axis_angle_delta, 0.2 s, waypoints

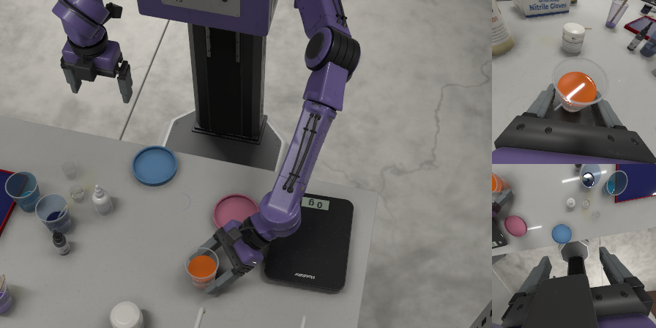R 533 -80 300, 0 0 -100, 0 -100 0, 94. L 747 174 30, 53 -63 -57, -77 -64 0, 67. Camera 1302 386 1359, -53 -12 -84, -23 97 1

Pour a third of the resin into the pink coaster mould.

right position: 0.0 0.0 0.0
left position: 0.0 0.0 0.0; rotation: 0.05 -0.33 0.94 0.1; gripper: 6.4
